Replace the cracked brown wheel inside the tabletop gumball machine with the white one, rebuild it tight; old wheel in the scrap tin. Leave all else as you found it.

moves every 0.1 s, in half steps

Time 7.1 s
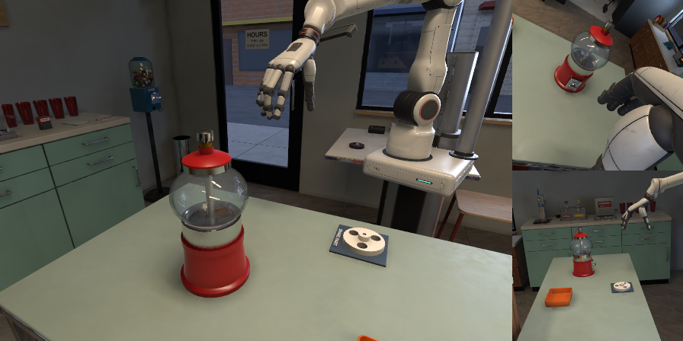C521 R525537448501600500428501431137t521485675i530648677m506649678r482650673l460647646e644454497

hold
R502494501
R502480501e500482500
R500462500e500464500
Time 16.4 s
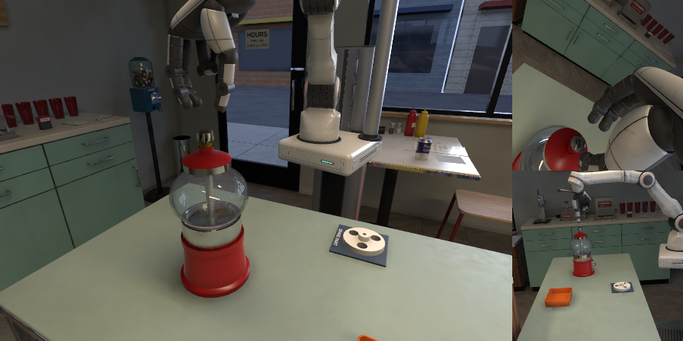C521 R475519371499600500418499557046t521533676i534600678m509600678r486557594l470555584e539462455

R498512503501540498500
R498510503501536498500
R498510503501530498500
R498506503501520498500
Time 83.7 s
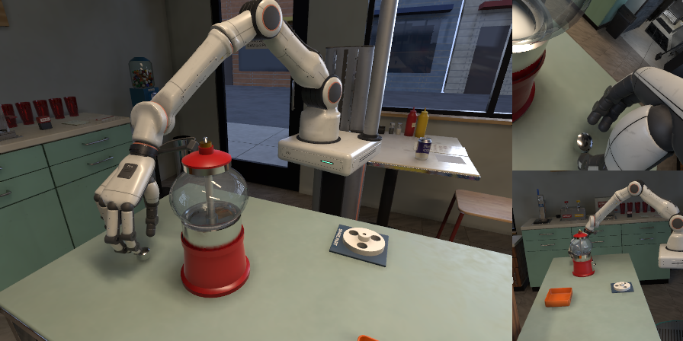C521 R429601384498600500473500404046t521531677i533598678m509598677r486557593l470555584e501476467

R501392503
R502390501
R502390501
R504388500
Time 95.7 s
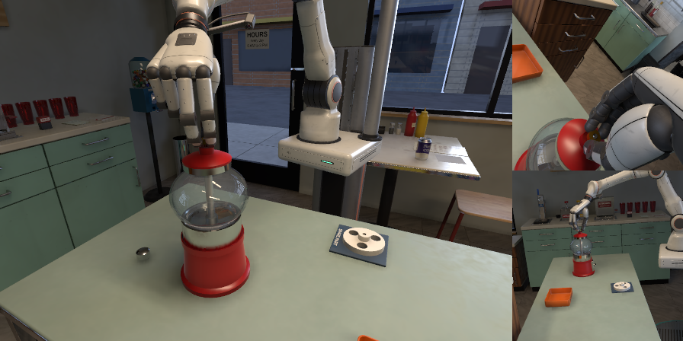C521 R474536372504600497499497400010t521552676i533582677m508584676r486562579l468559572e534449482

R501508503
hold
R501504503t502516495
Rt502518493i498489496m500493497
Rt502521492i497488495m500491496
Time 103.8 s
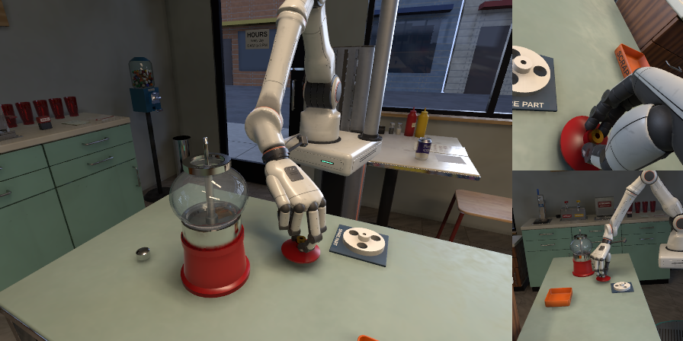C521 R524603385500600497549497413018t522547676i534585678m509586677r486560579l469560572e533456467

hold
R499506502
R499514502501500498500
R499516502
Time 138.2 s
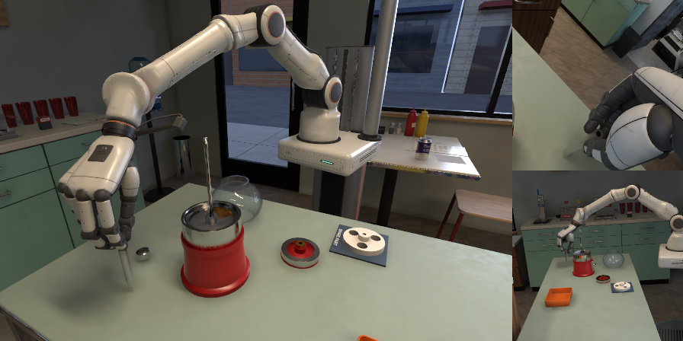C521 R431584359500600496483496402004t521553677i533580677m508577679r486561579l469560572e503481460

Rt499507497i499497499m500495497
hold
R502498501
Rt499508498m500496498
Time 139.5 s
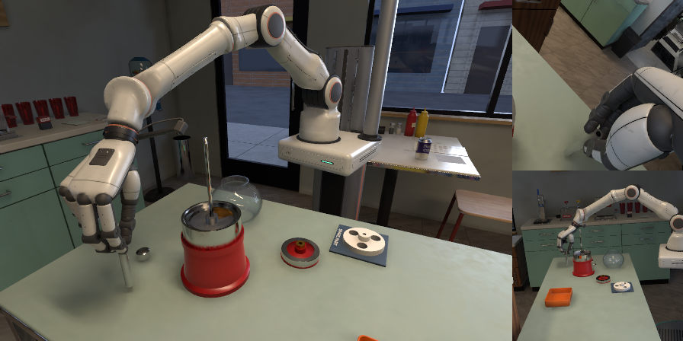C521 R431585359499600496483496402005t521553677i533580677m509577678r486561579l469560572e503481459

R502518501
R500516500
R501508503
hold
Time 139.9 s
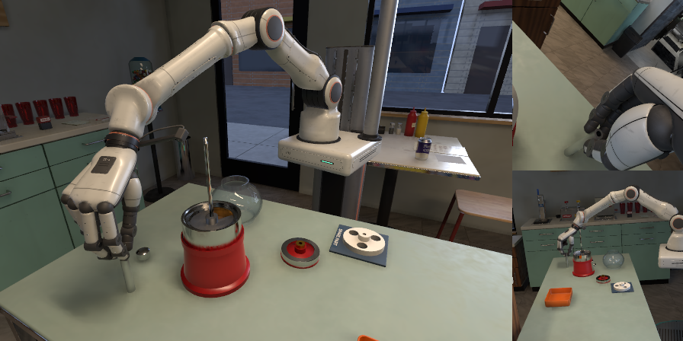C521 R431588358499600496483496402005t521553677i533580677m509577678r486561579l469560572e502483459

Rt499509497i500496499m500495498
R502500501t499508497i500497499
Rt499506498m500497499
Rt500502500i499499500m500499500
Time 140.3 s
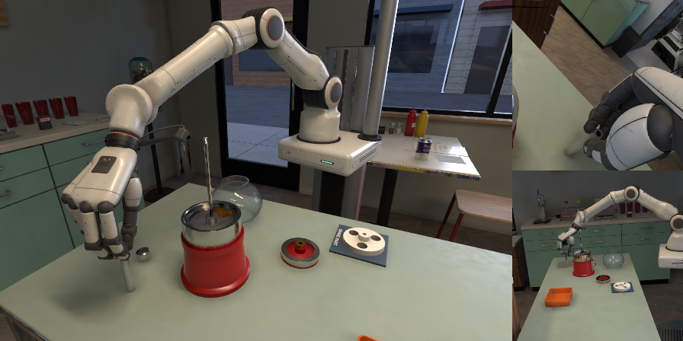C521 R431588359499600496483496402005t521553676i534580677m509577678r486561579l469560572e502483459

Rt500499500i499501500m500501500
Rt500499500i500502500m500501500
Rt500498500i500502500m500502500
Rt500498500i500503500m500503500
Rt500495500i500506500m500508500r500499502l500499502
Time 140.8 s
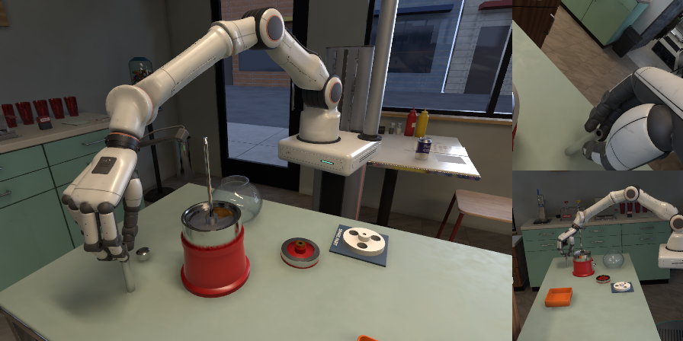C521 R431589359499600496483496402010t521550677i533583678m509580679r486561579l469560572e502483459

Rt500490500i500511500m500513499
Rt500491500r500497508l501497507
Ri500504501r500498506l501499504
Rl501498507
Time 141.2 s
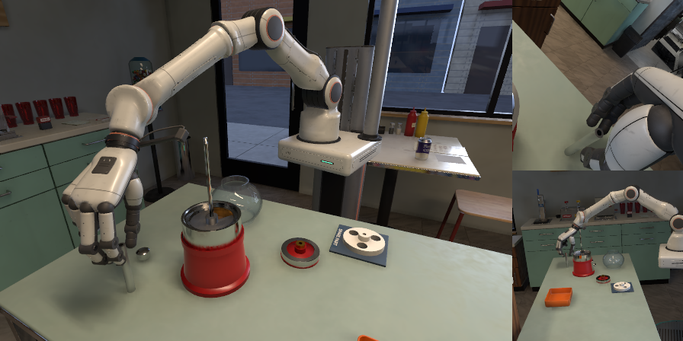C521 R431589359499600496483496402032t521541677i533594678m509593678r486558586l469557578e502483459

Ri500499500r500500503l501499506
R501496503t500498500i500501499m500502500
R502480504t500493500i500507500m500507500r500500503
R505460503501500498500t500487500i500513500m500513500r500500503
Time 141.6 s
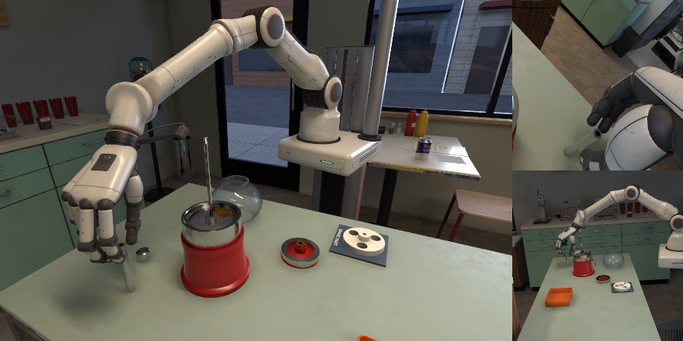C521 R431586359500600496483496402041t521536677i533597678m509598678r486558590l470556584e503482459

R513444505502500497500t500484500i500516500m500516500r500500503l500500501
R521438508500498496500t500483500i500517500m500517500r500500503
R533444510500496493500t500483500i500517500m500517500r500499502
R543452514500494488500t501482500i500517500m500517500l501500500
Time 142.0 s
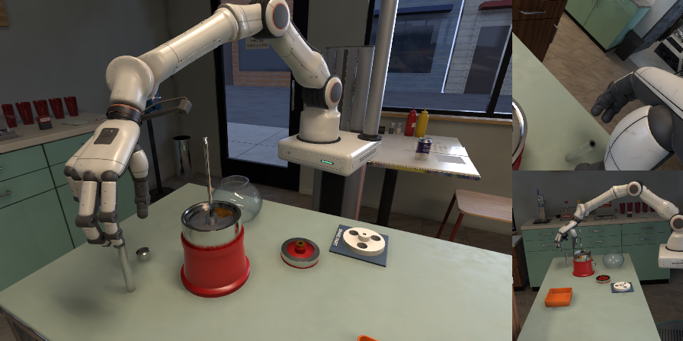C521 R437574360504600496485497401085t521514677i533620678m509620678r486557594l469556585e506476462

R553464517501494487500t501482500i500517500m500517500
R556470519500492484500t500483500i500517500m500517500
R561478519501492482500t500483499i500516500m500516500
R561482519501492482500t500485498i500509500m500515500
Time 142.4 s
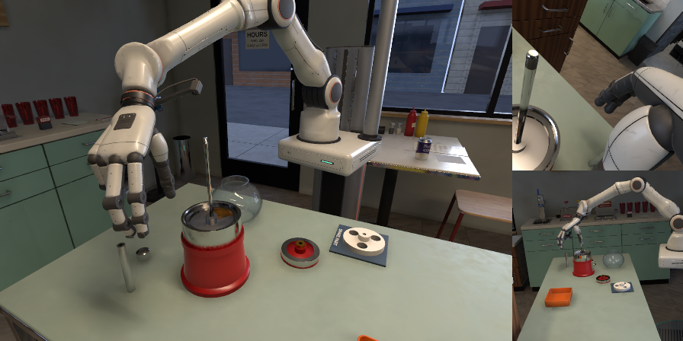C521 R448569364513599497489498401126t521493677i534641678m509640678r486557594l470556585e510470465

R562482518500492484500i500506499
R561482519500492484500i500505499
R561484519501492482500
R561486519501492482500
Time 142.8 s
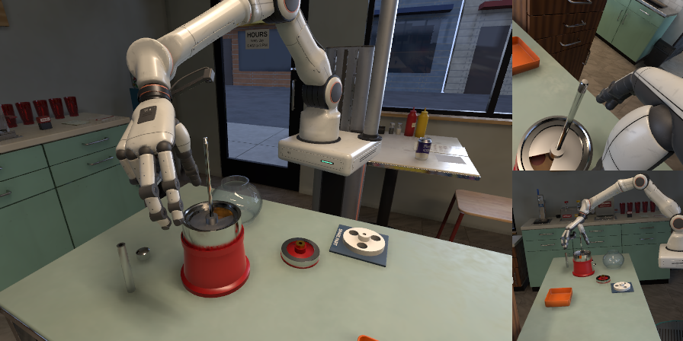C521 R464564368526597498495499400137t521484675i534649677m509649678r486557594l470556585e514465468

R555494516500494484500
R549502515499494486500
R533518510502496489500
R517528507501498494500
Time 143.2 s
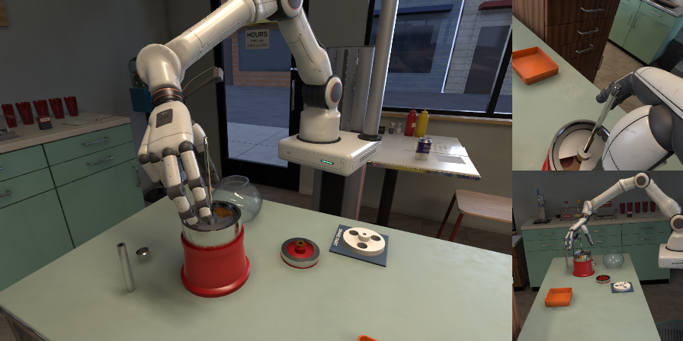C521 R473566371534594499498500400137t521484675i534649677m509649678r486557594l470556585e515463469

R507520504
hold
hold
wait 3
R501500503
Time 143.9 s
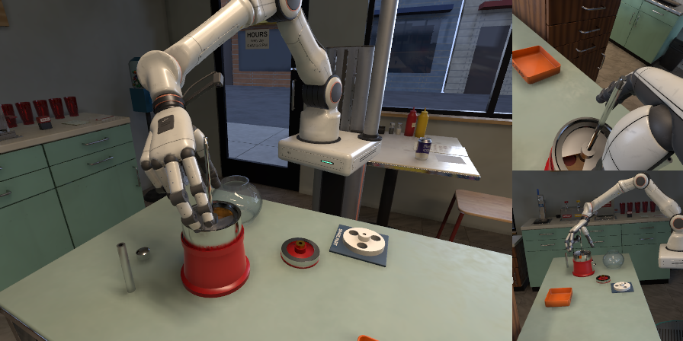C521 R473568371535594499498500400137t521484675i534649677m509649678r486557594l470556585e515464469

R501512503
R501528503
R501538503
R501538503
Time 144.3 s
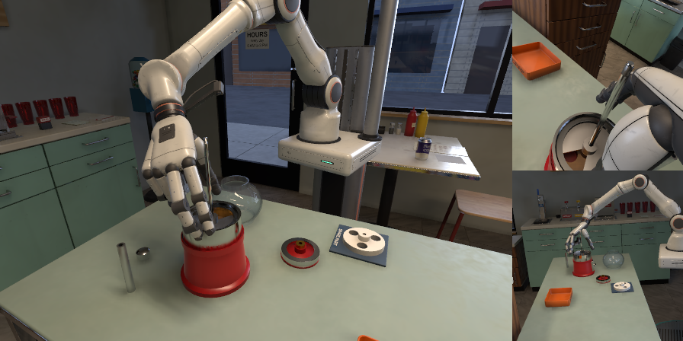C521 R473573371535594499499500400137t521484675i534649677m509649678r486557594l470556585e513466467

R501530503
R499520502t500508502i500494501m500497500
R501512503t500510502i500492501m500495500
R501506503t500509501i500493501m500495500
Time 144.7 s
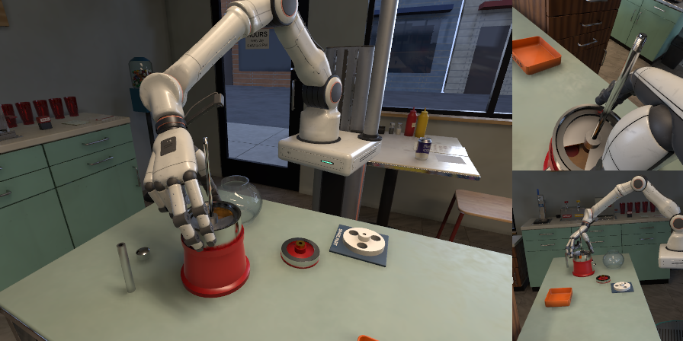C521 R473579371535594499499500400137t521488676i533644678m509647678r486557594l470556585e512468466

Rt500505500i500495500m500495500
Rt500499500i500495500m500495500
R502498501i500496500m500495500
Ri500496500m500495500
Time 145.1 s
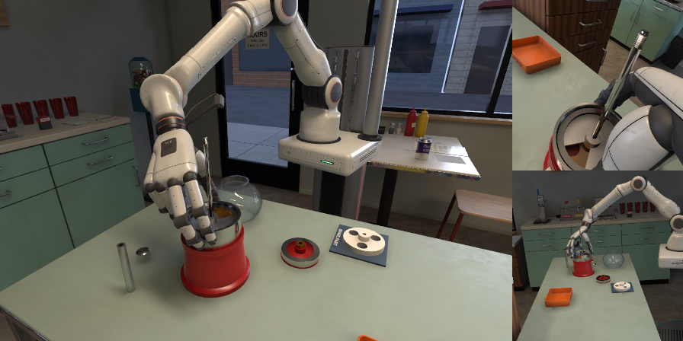C521 R473579371535594499498500400125t522492677i533636678m509640678r486557594l470556585e512468466

Rt500499500i500496500m500495500
Ri500501500m500495500
Ri500502500m500495500
Rm500495500
Rt500505501i500497500m500498500r500500499
Rt500515503i500492501m500493500r500501496l500500497
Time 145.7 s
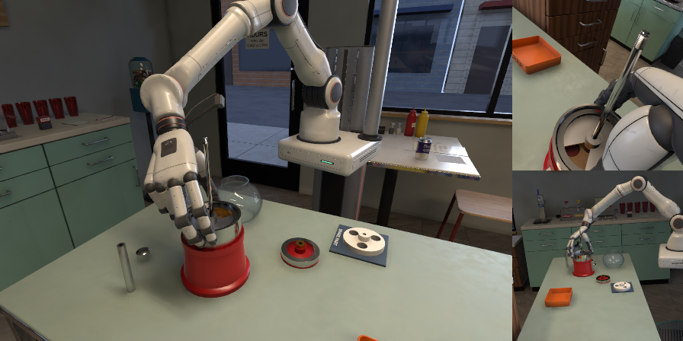C521 R473579371535594499498500400122t522492677i533635678m509634678r486557594l470556585e512468466

Rt500525503i500488501m500489500r500500496l501500496
Rt500526502i499488501m500487499r500500496
Ri499488501m500486499r500500496l501501496
Rt501523502r500500496
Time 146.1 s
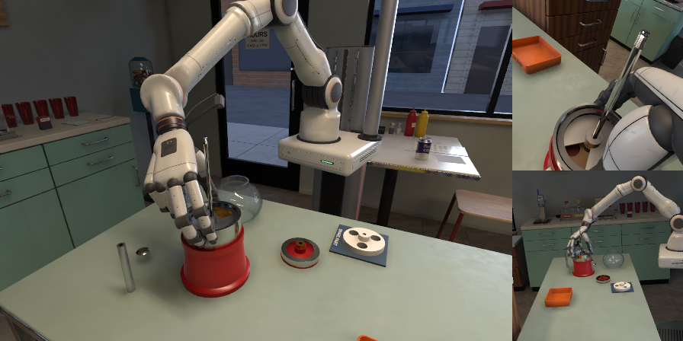C521 R473579371535594499498500400116t521496677i534633678m509633678r486557589l470556580e512468466

Rr499501496l500501497
Rr499501496l500501497
R501496503
R501484503r500501496l500501497
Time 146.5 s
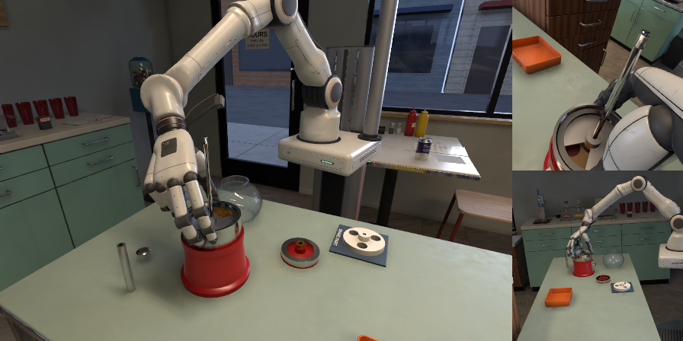C521 R473579371535594499498500400116t521496677i534633678m509633678r486558584l470558576e512468466

R501468503
R499446502r500501497l500501497
R500430500r500502498l500501498
R499418502
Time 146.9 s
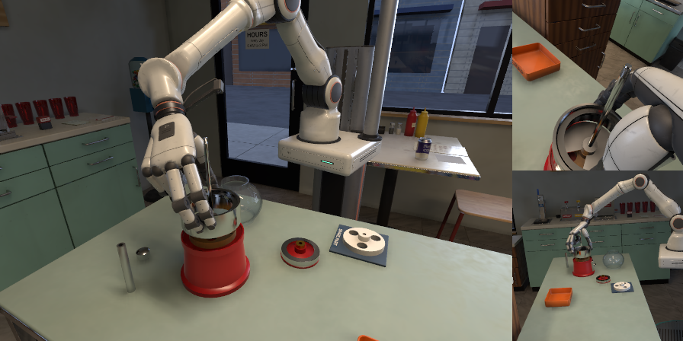C521 R473569371535594499498500400116t521496677i534633678m509633678r486559580l469559573e514464469

R501416503500498500500
R501416503r499502499
R502416501
R502414501
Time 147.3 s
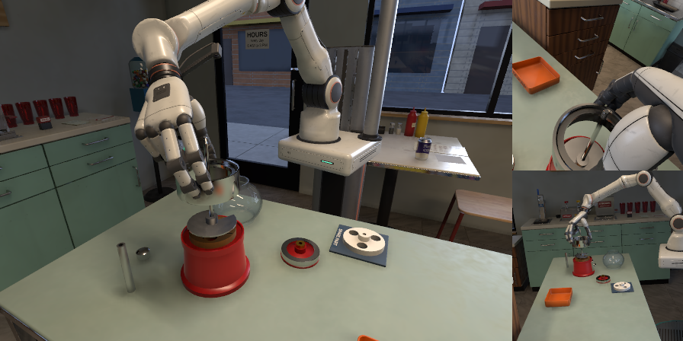C521 R473551371534594499499499400116t521496677i534633678m509633678r486561579l469559572e518460472

R502414501
R501414503
R501416503
R501416503
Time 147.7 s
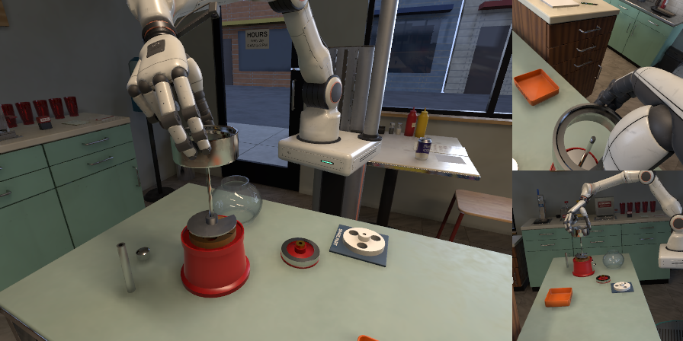C521 R473533371534594499499499400116t521496677i534633678m509633678r486561579l469559572e521457475

R503416502
R512424500500498500500
R524436495500496500500
R544464489500492500500
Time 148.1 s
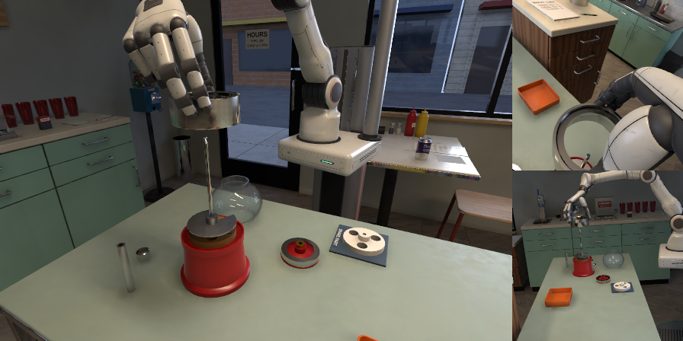C521 R475517370534594499500499400116t521496677i534633678m509633678r486561579l469559572e523455476

R563496484501488498500
R577526480501486498500
R586542476498484499500
R588548477498484499500
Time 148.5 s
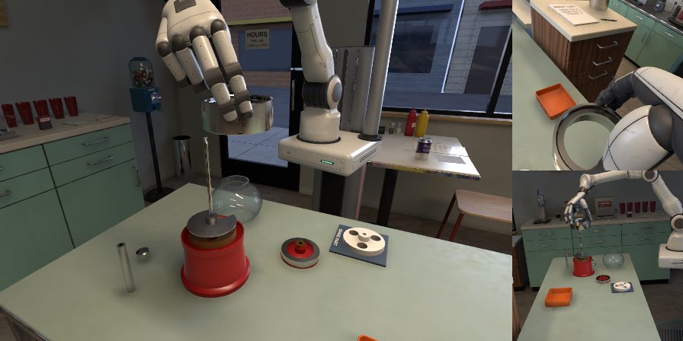C521 R491521366534594503510500401116t521496677i534633678m509633678r486561579l469559572e528454475

R589548478500484500500
R589548478500484500500
R590548477498484499500
R588548477498484499500
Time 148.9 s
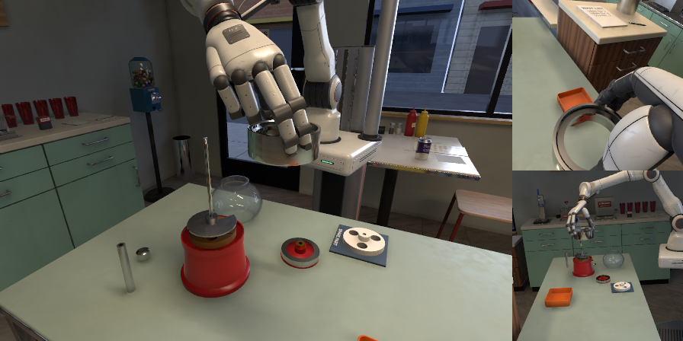C521 R511533361533594508523500403116t521496677i534633678m509633678r486561579l469559572e533453472

R589548478498484499500
R590550477498484499500
R590548477498486499500
R589548478498486499500
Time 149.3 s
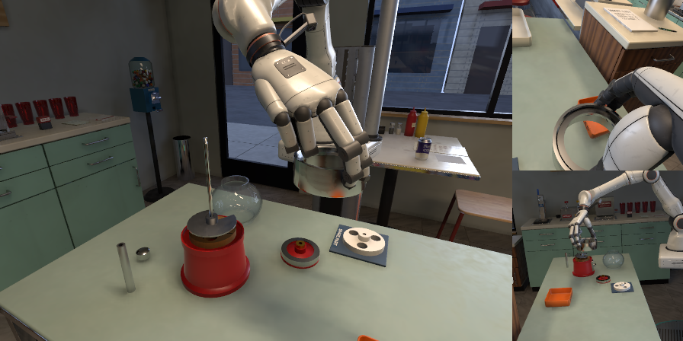C521 R531544356533594512535500406116t521496677i534633678m509633678r486561579l469559572e537455467

R589548478498484499500
R588550477498484499500
R583552477498486499500
R579562479498486499500
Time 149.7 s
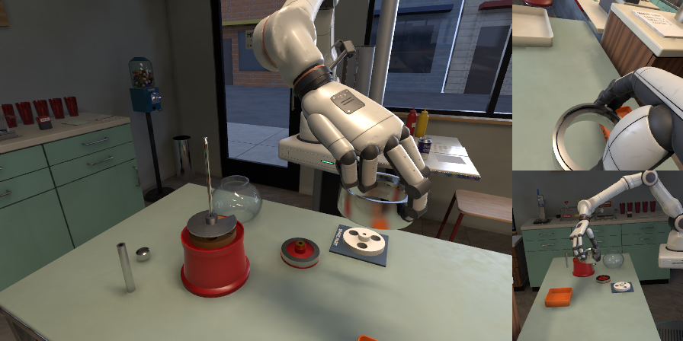C521 R551556351531594516546500411116t521496677i534633678m509633678r486561579l469559572e541458459

R568570482498488499500
R555582486497492498500
R540592491497494498500
R524600495498496499500
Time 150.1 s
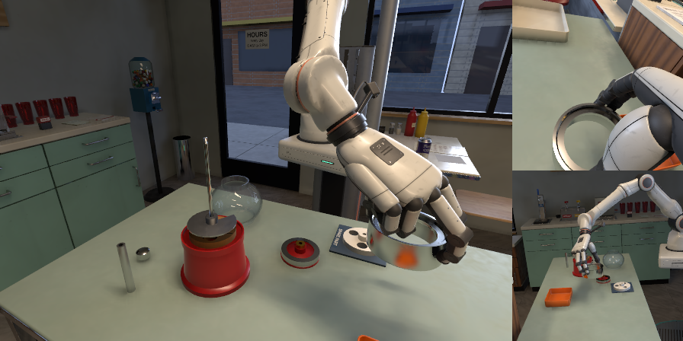C521 R562571348530594518552499415116t521496677i534633678m509633678r486561579l469559572e544465450

R513602498
R504596500t502523502m500486500
R498582503
R496562502
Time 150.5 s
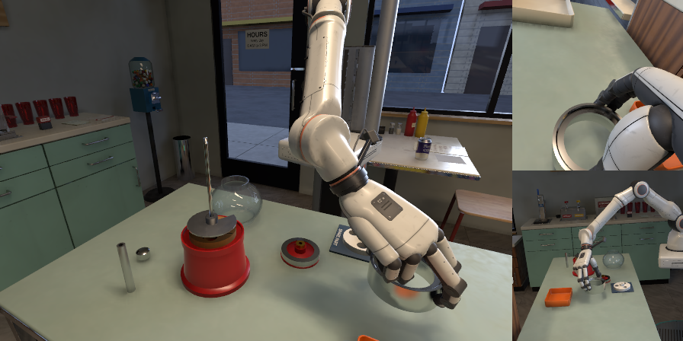C521 R566593347530594519554499416116t522496677i534633678m509633678r486561579l469559572e542474442

R495538501
R496516502
hold
hold
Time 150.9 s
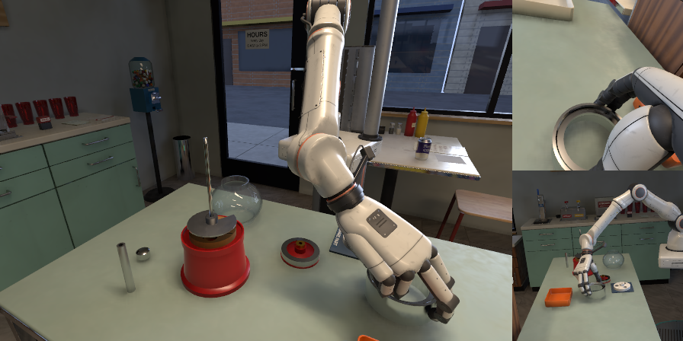C521 R565601347530594518553499415116t522496677i534633678m509633678r486561579l469559572e542477440

R499496502
hold
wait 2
R498496503
hold
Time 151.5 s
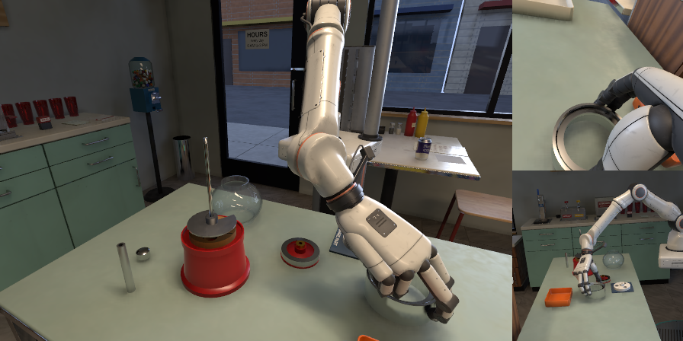C521 R565601347530594518553499415116t522496677i534633678m509633678r486561579l469559572e542477440

Rt500523502i499488501
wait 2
R501504503499500502500
R500510504498500503500
R500514504
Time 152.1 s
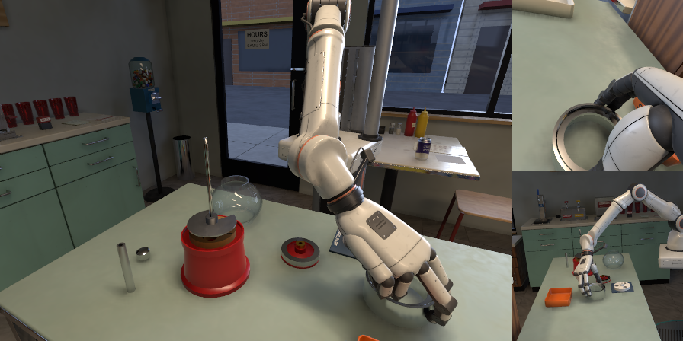C521 R565603348529594517553499415116t522495677i533633678m509633678r486561579l469559572e542477440

R499512502
R499506502
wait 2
R501500503t499517502i499491501m500490500
Rt500506501i500497500m500497500
Rt500499500i500501500m500501500
Rt500499500i500501500m500501500
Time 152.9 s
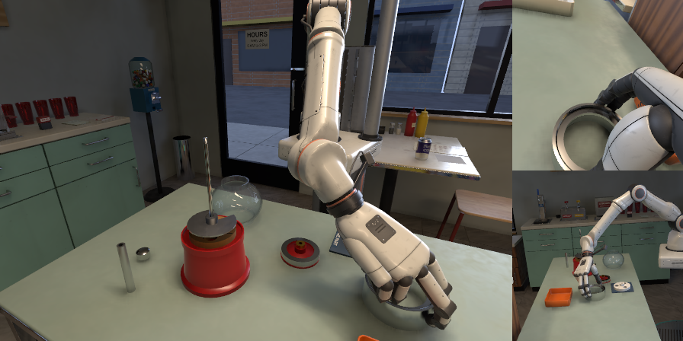C521 R565605347529594517553499415120t522493677i534634678m509634678r486561579l469559572e542478439

Rt500499500i500502500m500502500
Rt500499500i500502500m500502500
Rt500495499i500507500m500507500r500499502l500499502
Rt500493499i500508501m500514500
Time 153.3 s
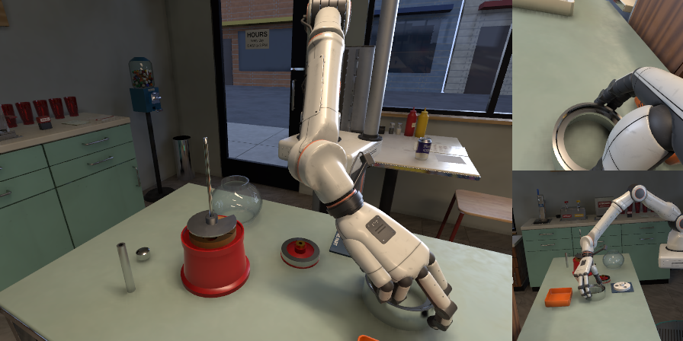C521 R565605347529594517553499415126t522491677i534638678m509638678r486561580l468559573e542478439

Rt499494499r500497508l501497507
Ri500506499r500498505l501499504
Rt500499500r500496506l501498507
Rt500499500i500504499r500497505l501499506
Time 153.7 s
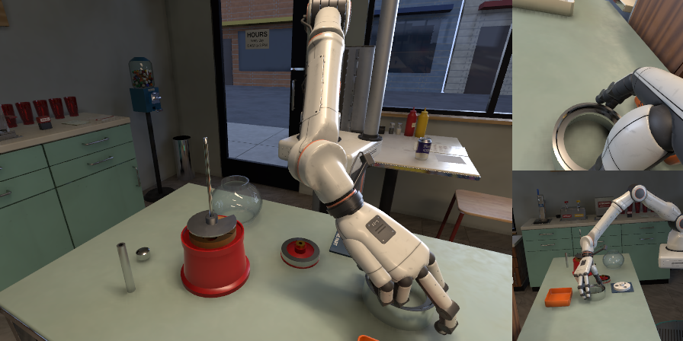C521 R565605347529594517553499415137t522484675i534648677m509649678r486556588l469556580e542478439

R501494503
R501482503r500500503
R499466502r500501502l501500501
R498448503r500501502
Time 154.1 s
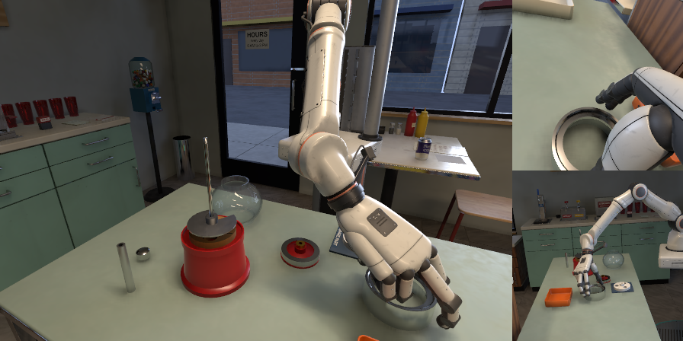C521 R565600347529594517553499415137t522484675i534647678m509649678r486556592l470556584e542476440

R500436504r500501502
R501446503
R501462503r500501501
R501480503
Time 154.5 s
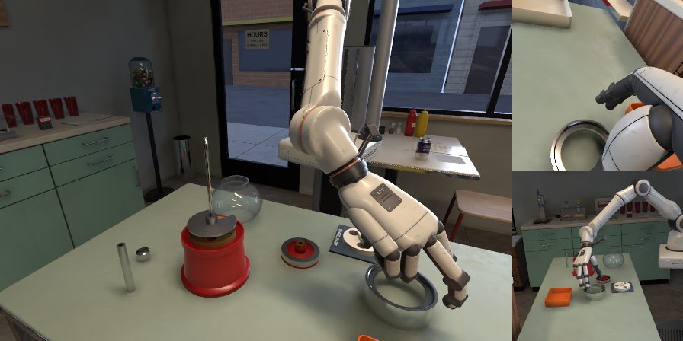C521 R565590347528594516553499415137t522484675i534647678m509649678r486557594l470556584e543471445

hold
hold
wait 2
Ri498502499m500493500
Ri495502499m498464494
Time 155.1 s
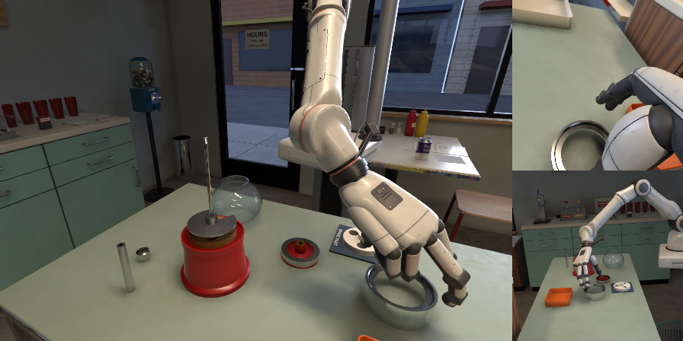C521 R565590347529594517553499415137t522484675i532646678m509644678r486557594l470556584e543471445

Ri491502499m498429469
Ri491503498m500427437
Rm502456444
Ri497502499
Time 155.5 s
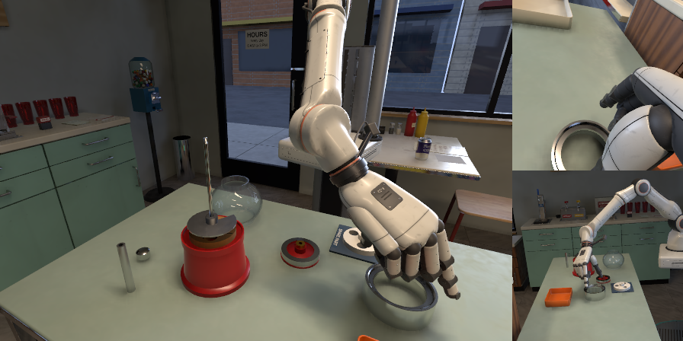C521 R565590347529594517553499415098t522484675i522644678m508563616r486557594l470556584e543471445

Rm501497490
Rm500500492
hold
hold
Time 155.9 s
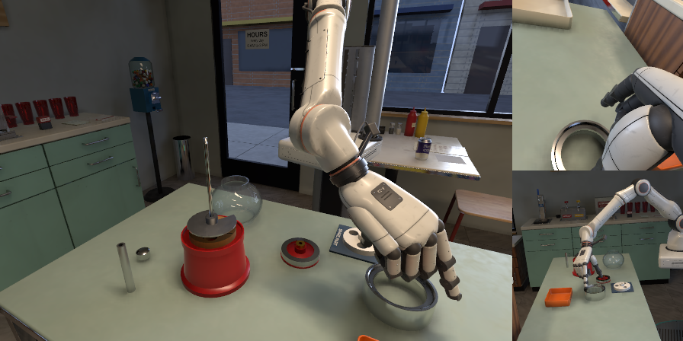C521 R565590347529594517553499415099t522484675i522647677m509562606r486557594l470556584e543471445

hold
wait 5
R495478504t500506501i500499500
R487458506500502500500t500512501i500493501
R465444512500506500500t500515501i500489501
